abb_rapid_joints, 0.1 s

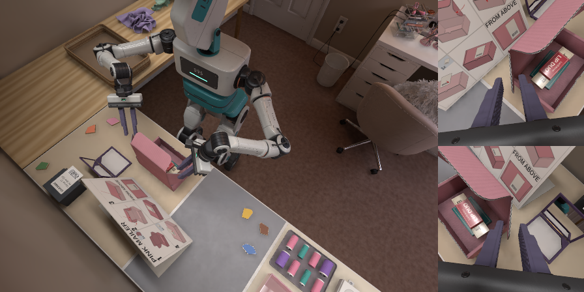R joints 84 43 -61 114 -103 85 31, 518 -105 211, 47 34 -82, 59 -81 1, 28. L joints 73 49 -47 101 -94 87 -2, 549 187 210, 38 -43 -82, -75 -66 0, 28. Torso joints 291. Base. Camera 813 474 1132, -43 -21 -88, -53 85 6
T_ROB_R: MoveAbsJ [83.7,43.4,-60.9,113.6,-103.3,84.7,30.7], vmax, fine, tool0;
T_ROB_R: g_MoveTo 27.9;
T_ROB_L: MoveAbsJ [73.5,49.5,-46.7,100.9,-94.3,86.7,-2.4], vmax, fine, tool0;
T_ROB_L: g_MoveTo 28.2;
Set_torso [290.5];
Set_base [0.0,0.0,0.0];

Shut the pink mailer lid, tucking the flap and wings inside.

T_ROB_R: MoveAbsJ [81.6,48.8,-57.3,114.1,-98.3,81.0,21.2], vmax, fine, tool0;
T_ROB_R: g_MoveTo 16.9;
T_ROB_L: MoveAbsJ [72.6,51.6,-43.8,97.2,-88.9,86.4,-12.7], vmax, fine, tool0;
T_ROB_L: g_MoveTo 16.2;
Set_base [0.1,0.0,0.0];
